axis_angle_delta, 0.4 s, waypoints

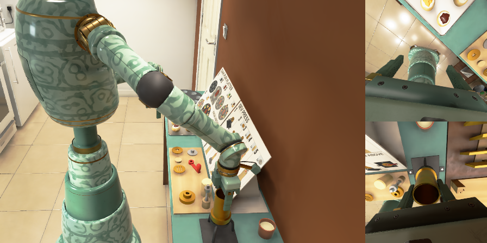R 270 -637 157, 0 0 -100, -32 -95 0, 55. L 347 34 142, 0 0 -100, 0 -100 0, 110. Base. Camera -252 -1186 881, 46 73 -51, 86 -51 4

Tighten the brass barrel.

right position: -0.3 0.2 0.1; rotation: 0.00 0.00 -1.00 50.7; gripper: 4.7
left position: -0.1 0.1 0.1; rotation: -0.76 -0.65 -0.02 0.1
base: 0.0 0.0 0.0
